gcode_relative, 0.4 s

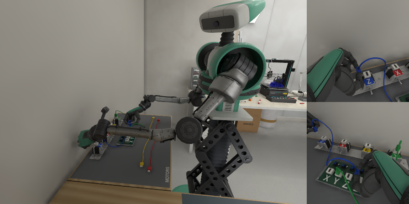R 494 -46 54, 1 60 -80, 100 -1 1, 5, tips 18 33 106, 18 59 109, 6 46 63, -10 43 56, -22 42 51. L 629 196 87, 2 -60 -80, -100 -2 -1, 5, tips 18 -33 106, 19 -60 108, 6 -45 63, -11 -43 56, -22 -42 51. Base. Camera 269 892 562, 9 -94 -34, -99 -10 2

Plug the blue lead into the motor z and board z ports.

T1 G91 G1 X1.3 Y13.0 Z-5.3 A0.5 B-0.1 C0.0 S0.3
T2 G91 G1 X0.6 Y-12.3 Z-3.2 A-0.6 B-0.4 C0.0 S0.0
